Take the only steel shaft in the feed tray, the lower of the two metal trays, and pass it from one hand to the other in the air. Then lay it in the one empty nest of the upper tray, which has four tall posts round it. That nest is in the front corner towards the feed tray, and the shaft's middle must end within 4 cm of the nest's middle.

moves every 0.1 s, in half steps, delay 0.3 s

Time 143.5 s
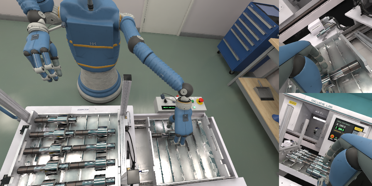C555 R413648368532580450511444418057t527533698i537615699m507616699r483553608e327556501 L585710319500600497483503598076t527476698i537374700m507374700r483447627e515635436

L499516504
Lr500501504
Lr500501504
hold
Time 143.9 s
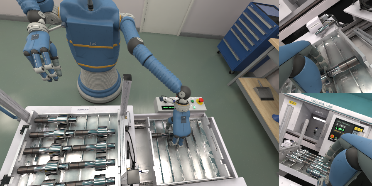C555 R413648369532580450511444418057t527533698i537615699m507616699r483553608e327556501 L586716320500600497483503598076t527476698i537374700m507374700r482448631e515638436

Lm500501500r500501504
Lt500488500i500509500m500502500r500500504
Lt496485501i502506501m500501500r500500503
Lt498474497i503513498m500499500
Lt500474496i502513498m499506502
Lt503474495i500513498m499510499
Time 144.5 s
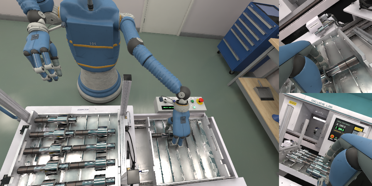C555 R413648369532580450511444418057t527533698i537615699m507616699r483553608e327556501 L586716320500600497483503598068t527471698i537379700m507375700r482449639e515638436

Lt502476496i499512498
Lt501476495i499513497
Lt500475495m499502499
Lt499475495
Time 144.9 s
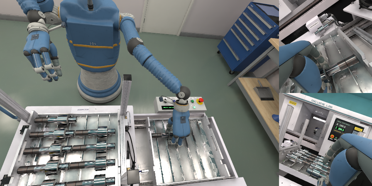C555 R413648369532580450511444418057t527533698i537615699m507616699r483553608e327556501 L586717320500600497483503598049t525457698i539385699m507379701r482449639e514638436

hold
hold
hold
Lt504485499i498506501m501507501
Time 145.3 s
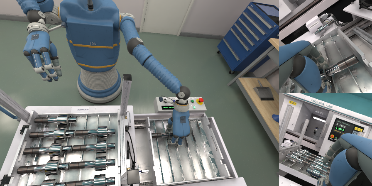C555 R413648369532580450511444418057t527533698i537615699m507616699r483553608e327556501 L585717320500600497483503598046t523456699i539386699m506382699r482449639e514638436

Lt507476495i499506501m500506502
hold
Lt507476495
Lt505477495
Lt504477495i499507500
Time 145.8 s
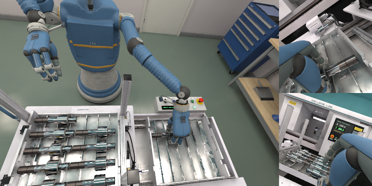C555 R413648369532580450511444418057t527533698i537615699m507616699r483553608e327556501 L586717320501600497483503599046t525455700i538385701m506383702r482449639e514638436

Lt503477495m500504499
hold
hold
L497494503
L496494510
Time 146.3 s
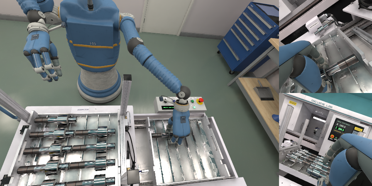C555 R413648369532580450511444418057t527533698i537615699m507616699r483553608e327556501 L586717320501600497484503599045t525455700i538385702m506383702r482449639e515638436

L496494513
L496494516
hold
Li499509499
L496492507t504481496i499511499m500509498
